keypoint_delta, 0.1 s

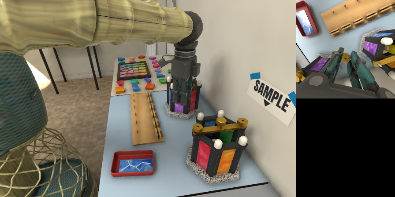R 102 318 504, -1 100 -1, 54 1 84, 22. Camera 480, -3 53 85, 100 5 0

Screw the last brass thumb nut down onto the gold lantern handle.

R509487519513500504489499494
